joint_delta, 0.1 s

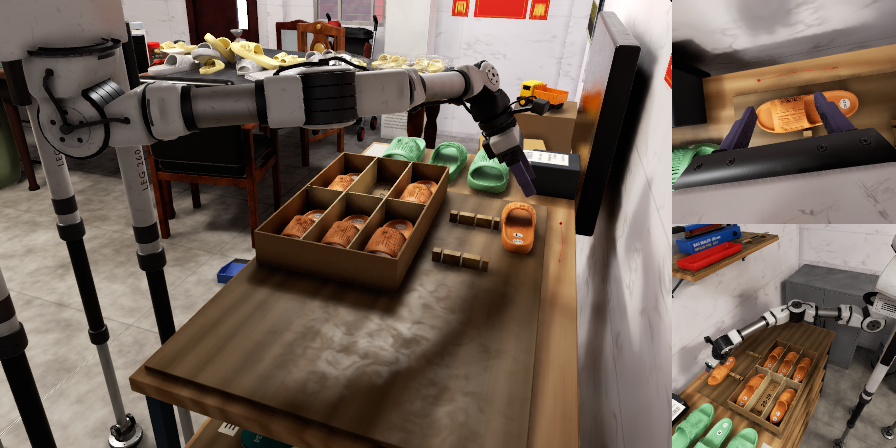R joints -26 96 -102 50 -109 71 68, 793 553 108, 54 11 -84, 22 -97 1, 79. Torso joints 612. Base. Camera 960 -475 513, -46 76 -46, 86 51 0

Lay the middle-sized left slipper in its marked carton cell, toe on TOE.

R500495497501496495505500 B500500500
